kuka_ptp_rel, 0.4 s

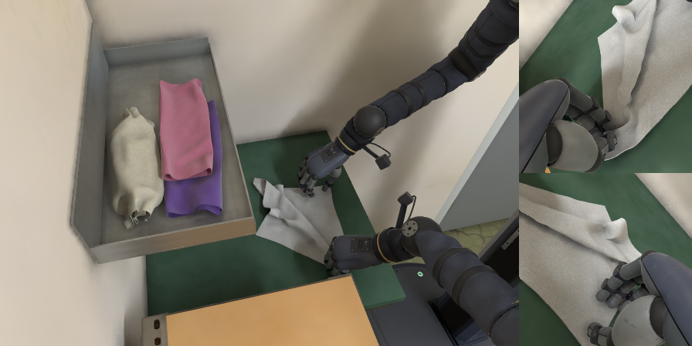R joints -20 26 -9 110 9 -47 16, 395 -265 16, 5 -3 -100, 99 9 4, 24, tips 15 28 124, 21 67 125, 4 67 125, -13 67 121, -27 68 110. L joints 54 16 -111 92 6 -54 86, 424 -53 15, 5 -3 -100, -86 50 -5, 0, tips 17 -47 121, 21 -60 126, 5 -49 121, -13 -52 122, -28 -54 110. Torso joints 917. Camera 713 286 818, -18 -62 -76, -96 28 -1

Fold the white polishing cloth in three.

R: PTP_REL {A1 -0.18, A2 0.42, A3 0.58, A4 0.96, A5 1.20, A6 -0.51, A7 0.37}
R: GRIP(34.6)
R: SET_thumb({thumb_x -0.1, thumb_y -4.0, thumb_z 0.7})
R: SET_index({index_x 0.0, index_y 2.9, index_z -0.1})
R: SET_middle({middle_x 0.0, middle_y 3.9, middle_z 0.1})
R: SET_ring({ring_x 0.0, ring_y 2.4, ring_z 0.0})
R: SET_little({little_x 0.0, little_y 3.9, little_z 0.0})
L: PTP_REL {A1 -0.02, A2 -0.12, A3 0.00, A4 -0.08, A5 0.04, A6 -0.06, A7 -0.02}
L: SET_thumb({thumb_x 0.4, thumb_y -1.3, thumb_z -0.7})
L: SET_middle({middle_x -0.1, middle_y 1.1, middle_z 0.4})
L: SET_ring({ring_x 0.0, ring_y 0.9, ring_z 0.0})
L: SET_little({little_x -0.1, little_y 1.0, little_z 0.0})
